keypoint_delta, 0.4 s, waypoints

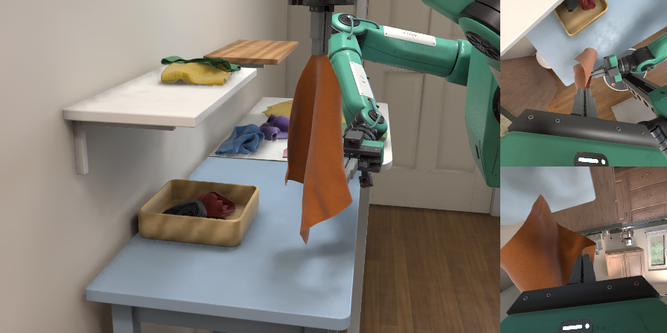R 176 362 1055, -36 22 -91, 93 -1 -37, 2. L 123 122 1057, 0 100 0, 81 0 58, 2. Base. Camera 1328, 0 31 95, 100 -1 0

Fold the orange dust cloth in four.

R507471520501525507510524504 L503488496498500497509500498 B500500500
